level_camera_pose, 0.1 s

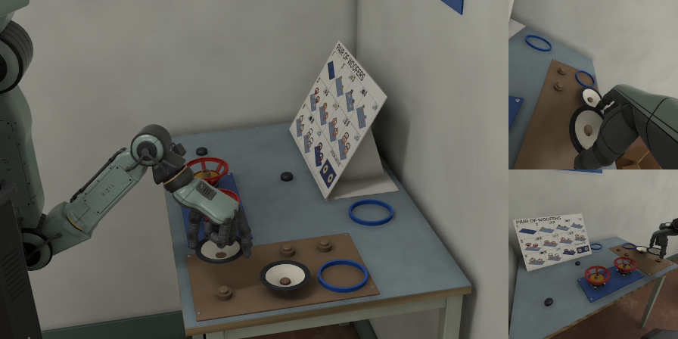R -113 911 1350, -1 100 0, 94 1 -33, 67, tips 19 -2 148, 19 116 150, 8 54 78, -13 50 71. Base. Camera 999, -2 48 88, 100 5 0
R472728587499600500594501467067t500500500i500500500m500500500r500500500 B500500500

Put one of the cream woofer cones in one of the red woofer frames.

R470726600499600500597501474052t500508501i500493501
